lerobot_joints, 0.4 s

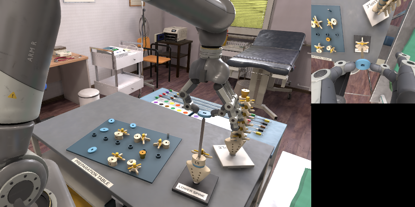R joints -21 17 -25 95 -17 81 35, 586 -4 1083, 0 -3 -100, 45 -89 3, 36, tips 0 -32 159, 30 99 175, 0 28 160, -30 95 176. Torso joints 720. Base. Camera 111 -409 1405, 52 74 -43, 82 -57 1
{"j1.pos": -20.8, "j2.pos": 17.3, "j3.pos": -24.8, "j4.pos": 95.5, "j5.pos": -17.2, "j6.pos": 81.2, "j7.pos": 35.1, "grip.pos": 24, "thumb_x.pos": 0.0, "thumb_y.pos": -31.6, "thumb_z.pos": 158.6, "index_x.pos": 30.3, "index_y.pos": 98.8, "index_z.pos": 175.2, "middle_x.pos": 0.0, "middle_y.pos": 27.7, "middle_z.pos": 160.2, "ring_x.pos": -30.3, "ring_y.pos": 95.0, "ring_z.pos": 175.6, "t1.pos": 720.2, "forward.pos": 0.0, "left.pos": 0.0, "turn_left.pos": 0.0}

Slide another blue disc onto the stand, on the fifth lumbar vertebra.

{"j1.pos": -20.7, "j2.pos": 18.8, "j3.pos": -24.6, "j4.pos": 96.5, "j5.pos": -16.3, "j6.pos": 78.9, "j7.pos": 35.9, "grip.pos": 14, "thumb_x.pos": 0.0, "thumb_y.pos": -19.7, "thumb_z.pos": 152.5, "index_x.pos": 30.3, "index_y.pos": 99.6, "index_z.pos": 174.7, "middle_x.pos": 0.0, "middle_y.pos": 9.6, "middle_z.pos": 151.9, "ring_x.pos": -30.3, "ring_y.pos": 95.1, "ring_z.pos": 175.5, "t1.pos": 720.2, "forward.pos": 0.1, "left.pos": 0.0, "turn_left.pos": 0.0}
